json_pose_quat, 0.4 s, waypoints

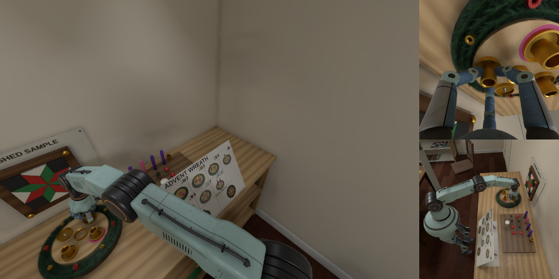R 684 275 70, 11 20 -97, -54 83 11, 23, tips 0 -20 146, 17 10 146, -16 11 147. Base. Camera 30 148 782, 56 -57 -60, -71 -70 0
{"arm": {"position": [0.684, 0.275, 0.070], "rotation": [0.082, -0.277, 0.954, 0.080], "gripper": 0.023, "thumb": [0.000, -0.020, 0.146], "index": [0.017, 0.010, 0.146], "middle": [-0.016, 0.011, 0.147]}, "base": [0.000, 0.000, 0.000]}

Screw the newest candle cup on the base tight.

{"arm": {"position": [0.684, 0.275, 0.071], "rotation": [0.039, 0.144, 0.983, 0.107], "gripper": 0.009, "thumb": [0.000, -0.013, 0.143], "index": [0.008, 0.005, 0.142], "middle": [-0.008, 0.002, 0.142]}}
